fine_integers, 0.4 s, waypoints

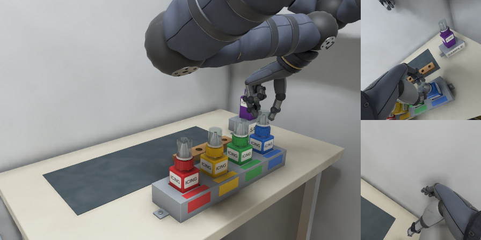R 681 -190 313, 0 0 -100, 100 0 0, 96, tips 15 -12 123, 21 106 124, 4 106 125, -13 107 122, -28 104 102. L 383 -131 137, 0 0 -100, -100 0 0, 23, tips 15 -27 124, 24 -65 125, 6 -64 126, -10 -43 56, -22 -42 51. Camera 21 504 374, 67 -66 -34, -70 -72 0
68054,-19014,31342,-22219,-22201,14,9600,1494,-1205,12306,2111,10567,12423,395,10634,12532,-1254,10670,12162,-2815,10437,10222,38321,-13146,13727,22218,-22211,-101,2258,1539,-2718,12421,2403,-6513,12524,609,-6439,12556,-1000,-4295,5572,-2202,-4203,5067

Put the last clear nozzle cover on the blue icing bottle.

68064,-18993,31369,-22223,-22201,8,9600,1492,-1200,12307,2112,10562,12425,393,10631,12533,-1256,10666,12164,-2816,10434,10224,38328,-13158,13117,22216,-22216,-69,764,1587,-3899,12155,2311,-5937,12383,638,-5677,12245,-1012,-4317,5559,-2165,-4204,5057
